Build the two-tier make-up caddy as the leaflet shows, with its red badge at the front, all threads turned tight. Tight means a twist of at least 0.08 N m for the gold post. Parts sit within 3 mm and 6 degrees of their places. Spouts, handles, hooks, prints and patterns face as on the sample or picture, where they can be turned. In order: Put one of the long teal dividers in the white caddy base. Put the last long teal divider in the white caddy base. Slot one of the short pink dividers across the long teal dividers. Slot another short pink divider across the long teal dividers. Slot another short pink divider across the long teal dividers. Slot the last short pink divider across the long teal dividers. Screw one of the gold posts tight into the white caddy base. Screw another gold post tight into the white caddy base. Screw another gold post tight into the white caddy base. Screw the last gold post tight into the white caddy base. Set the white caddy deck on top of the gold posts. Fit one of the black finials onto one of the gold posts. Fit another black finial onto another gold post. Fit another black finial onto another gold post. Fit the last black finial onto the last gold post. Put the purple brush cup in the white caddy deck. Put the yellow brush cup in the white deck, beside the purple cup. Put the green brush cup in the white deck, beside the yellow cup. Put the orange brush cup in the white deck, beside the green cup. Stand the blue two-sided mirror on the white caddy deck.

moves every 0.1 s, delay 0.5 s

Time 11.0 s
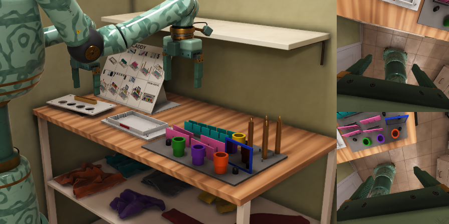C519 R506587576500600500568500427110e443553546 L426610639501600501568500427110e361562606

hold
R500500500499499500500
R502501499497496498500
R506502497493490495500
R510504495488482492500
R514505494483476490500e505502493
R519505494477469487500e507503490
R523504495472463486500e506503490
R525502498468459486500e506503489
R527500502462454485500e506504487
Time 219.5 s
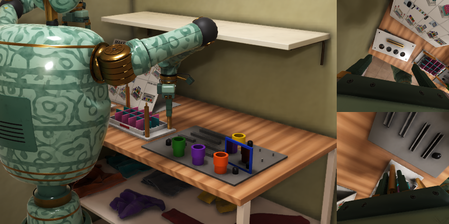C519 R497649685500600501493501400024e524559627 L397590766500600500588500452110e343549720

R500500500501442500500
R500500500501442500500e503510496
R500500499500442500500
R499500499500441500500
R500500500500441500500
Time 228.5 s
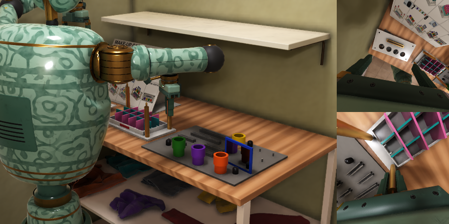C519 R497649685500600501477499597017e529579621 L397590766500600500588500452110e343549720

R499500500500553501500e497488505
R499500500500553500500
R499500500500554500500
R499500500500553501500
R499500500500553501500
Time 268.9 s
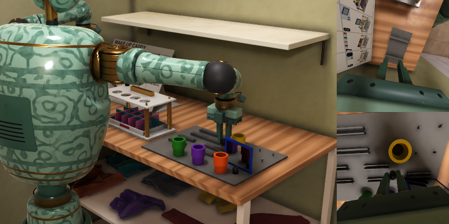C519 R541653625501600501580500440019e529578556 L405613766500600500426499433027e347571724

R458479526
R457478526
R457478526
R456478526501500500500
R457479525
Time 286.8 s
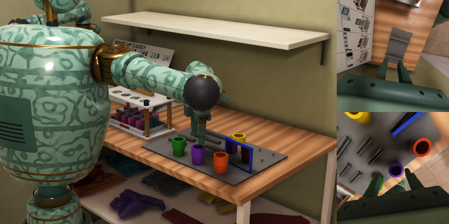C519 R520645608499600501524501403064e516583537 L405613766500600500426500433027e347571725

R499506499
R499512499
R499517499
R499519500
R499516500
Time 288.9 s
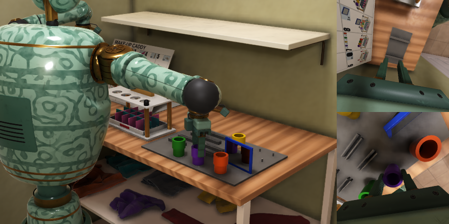C519 R520656607500600500523501403046e516585536 L405613766500600500426499433027e347571725

R500481504
R498472513
R497466523
R493463532
R487465537
R482467539
R479469538
R475471538
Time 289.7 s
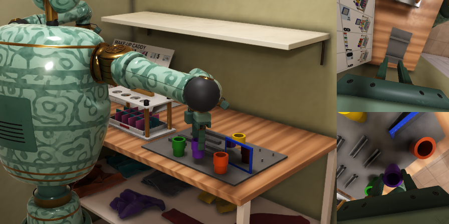C519 R520649609500600501523501403046e517583537 L405613766500600500426500433027e347571725

R473474538500501501500e515478552 Le500501500
R471476538e510475554
R469478539e505474555
R467481539
R467484539
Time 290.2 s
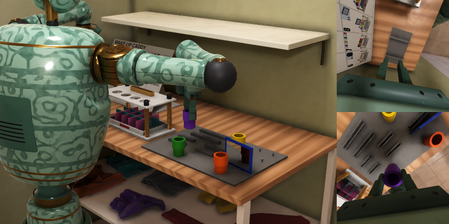C519 R512630629500600500523500403046e531576559 L405613766499600500426499433027e347571725

R467487539
R466489539
R465493540
R465497541
R466500541502501500500
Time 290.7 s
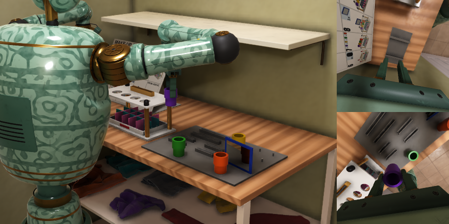C519 R496617650499600499522499403046e536562590 L405613766500600500426500433027e347571725

R467502541
R466505540
R465508540
R466510540e467511539
R467512539
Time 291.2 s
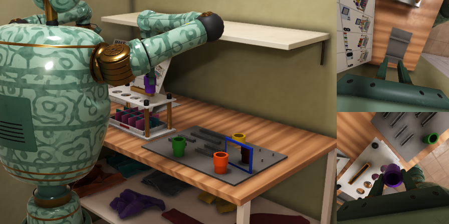C519 R477612672499600499522499403046e527553620 L405613766500600500426499433027e347571725

R469512536
R472510531501501500500
R480508523
R488506516
R495504508
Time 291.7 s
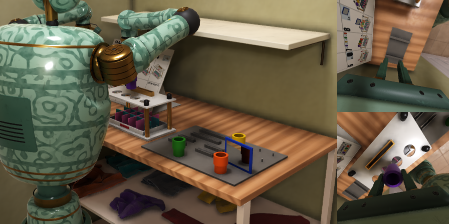C519 R458615695500600499521500402046e509554644 L405613766500600500426500433027e347572725

hold
R501499500501500500500
hold
R500500499
R500502499
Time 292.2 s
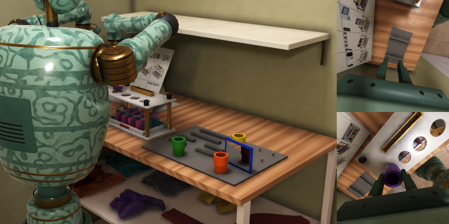C519 R445620710500600500521500402046e493559657 L404613766500600500426500433027e347572725

R500504499500500501500
R500504498
R499504498
R499505499
R500505500
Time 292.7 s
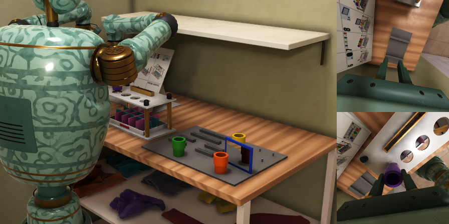C519 R445621710500600501521501402046e493559657 L405613766500600500426499433027e347572725

R500504500
R500504499
R500504499
R500504500
R500505500
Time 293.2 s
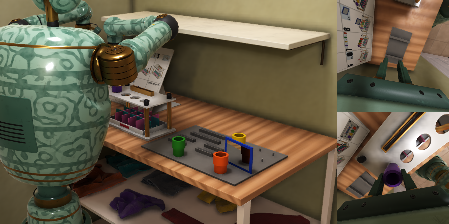C519 R445623710499600501521501402046e494561657 L405613766500600500426499433027e347572725

R500505499
R500505499
R500504500
R500504500
R500504499
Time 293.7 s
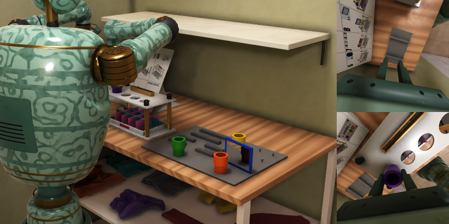C519 R445626710499600501521501402046e494562657 L405613766500600500426499433027e347572725

R500504499
R500504500
hold
hold
R500500499
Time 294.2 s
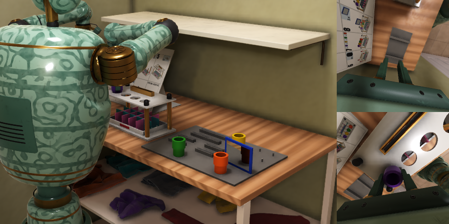C519 R445629710499600500521501402046e494564658 L405613766500600500426499433027e347572725

hold
R500500499500500500512
hold
hold
hold
hold
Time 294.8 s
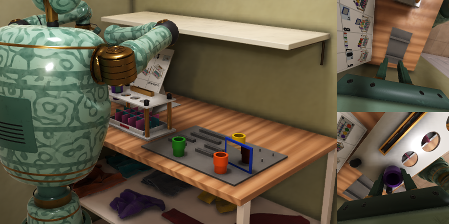C519 R445631710499600501521501402046e494565658 L405613766500600500426499433027e347572725

hold
R500491500
R500481499
R503477497
R508477495
R519482488
R530489480500499500506e529494480
R539495474e538501473
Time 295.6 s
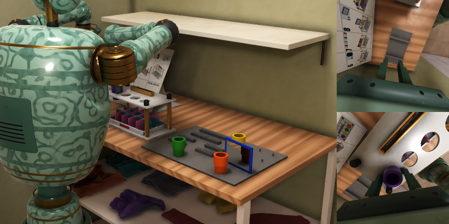C519 R445629710499600501521501402058e494564658 L405613766500600500426499433027e347572725

R543500470
R544503468
R544502469
R543501469
R543501468
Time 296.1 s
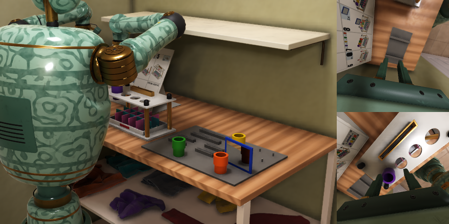C519 R453619705499600501521501402062e502558651 L404613766500600500426499433027e347571725

R544502468
R544504469499499500500
R544506469
R543508469
R543510469
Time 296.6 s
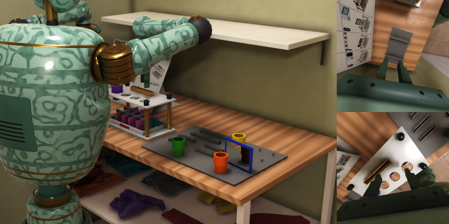C519 R476620688499600501521502402064e522559631 L405613766500600500426499433027e347571725

R542512470
R542515471
R542517472
R541517472
R541518471
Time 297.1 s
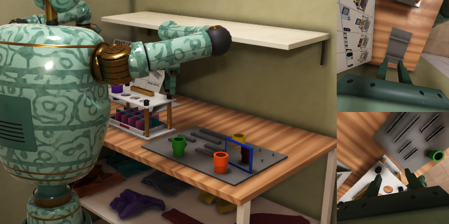C519 R500622671498600501522502402064e534564606 L405613766500600500426499433027e347571725

R540518471499499499500
R540518472
R541517472
R540516472
R536514473
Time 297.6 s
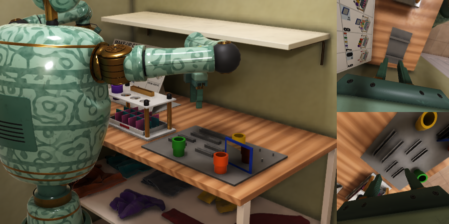C519 R523631655498600501522501403064e536572583 L405613766500600500426499433027e347571725

R532512476500500499500
R524509482
R516507487
R507503494
hold
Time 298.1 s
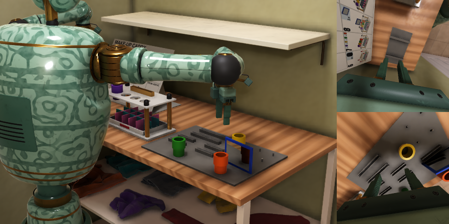C519 R546641639498600500523501403064e534576568 L405613766500600500426500433027e347571725

hold
hold
R500505499500500499500
R499512499501500498500
R499517500
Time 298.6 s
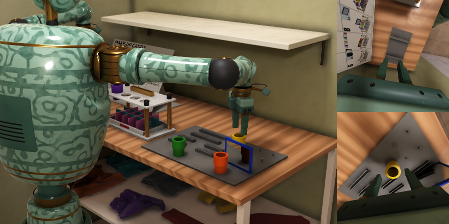C519 R557646630499600500523501403064e533577564 L405613766500600500426499433027e347571725

R500518500
R500516500
R499512500
R499506499
hold
hold
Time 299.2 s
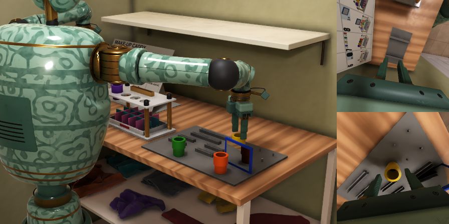C519 R557651630501600501523501403064e533578564 L405613766500600500426500433027e347571725

R500499500500500500460
R500499500500500500460
R500499500500500500460
R500499500500500500490
R499499500500500500490
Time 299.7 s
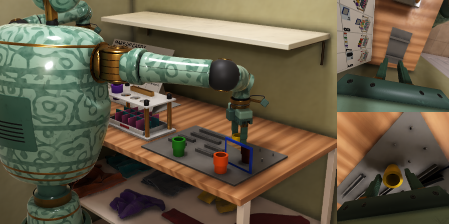C519 R557656630501600501523501403064e533579565 L405613766500600500426499433027e347571725

R499499499500500500490
hold
hold
R500500500
hold
hold
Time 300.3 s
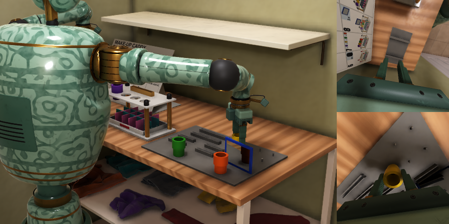C519 R557656630501600501523501403045e533579565 L405613766500600500426499433027e347571725

hold
R498490501500499500500
R494482503500497500500
R483477510500493500500
R472475518500489501500
R464475524500486501500
R460476526500483500500
R458476526500482501500
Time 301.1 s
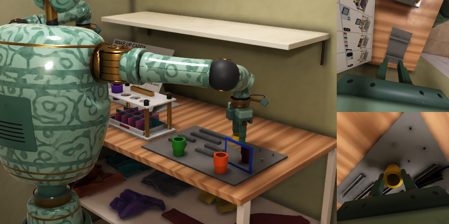C519 R557655630501600501524501403045e533579565 L405613766500600500426499433027e347571725

R458476526500483501500e506490524
R458475527500483501500e505489529
R459475527500482500500e504490531
R458476527500482501500
R457477527500482501500
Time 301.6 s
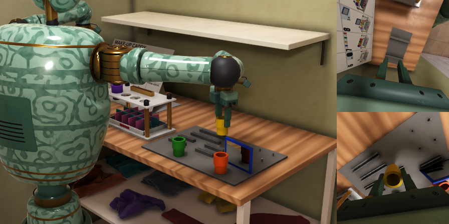C519 R542641641501600501545501411045e534577569 L405613766500600500426499433027e347571725

R457479527501482501500
R457480527501482500500
R456482526500482500500
R455484527500481501500
R456488528501481501500
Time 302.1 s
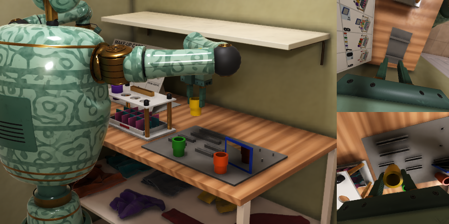C519 R519628656500600501572501431045e537572585 L405613766500600500426499433027e347571725

R456491528501481500500
R457495527500482500500
R456498528500482500500
R457502529501482500500
R459506529501482500500
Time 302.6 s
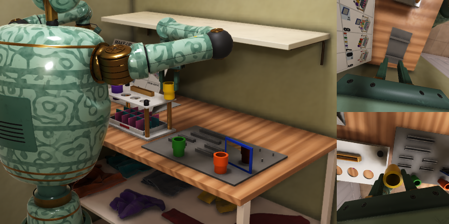C519 R495618671499600501592501460045e533564609 L405613766500600500426499433027e347571725

R462510527501483500500
R467511524501485500500
R476509519501488500500
R485507512501492500500
R493504506
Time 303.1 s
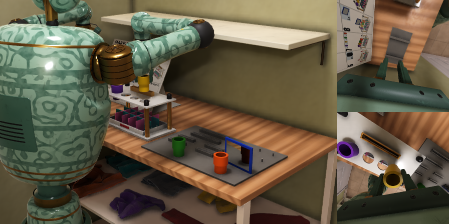C519 R471616687500600500600500495045e521562634 L405613766500600500426499433027e347571725

hold
hold
hold
hold
hold
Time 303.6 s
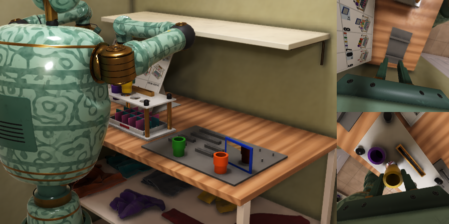C519 R455621699500600501598499520045e507567649 L404613766500600500426499433027e347571725

R500501499
R500503499
R500505499499500501500
R500505500
R500504500500500500500
R500504500
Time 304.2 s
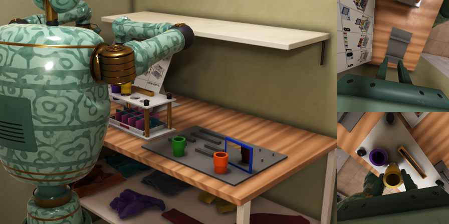C519 R454621700500600501598500521045e507567650 L405613766500600500426499433027e347571725

R499504499e501508500
R499505499e501508500
R500505499
R500504500
R500504500
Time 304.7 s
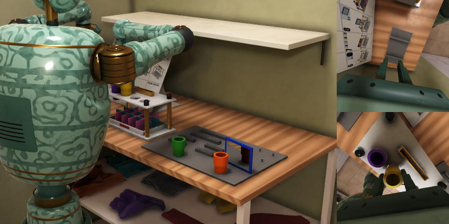C519 R455624700500600500598500521045e507569650 L405613766500600500426499433027e347571725

R500504499
R500505499
R500505499
R500504500
R500504500
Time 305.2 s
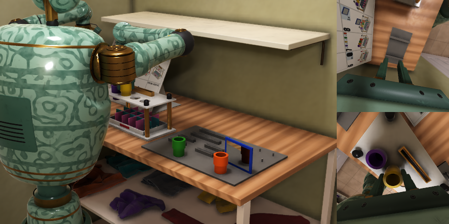C519 R454627700500600500598500521045e507572650 L405613766500600500426499433027e347571725

R499504499
R499504499
hold
hold
hold
